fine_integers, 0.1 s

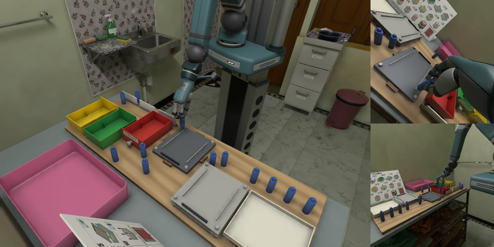R 467 178 962, 1 0 -100, 93 37 1, 12, tips 15 33 124, 24 58 125, 5 61 125. Base. Camera 878 754 1486, -46 -63 -63, -81 58 2
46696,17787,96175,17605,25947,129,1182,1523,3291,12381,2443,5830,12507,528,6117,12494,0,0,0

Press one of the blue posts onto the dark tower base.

45092,16422,95566,17731,25889,-5,27,1818,6249,11094,2066,4389,11855,516,4655,11804,-1,0,0
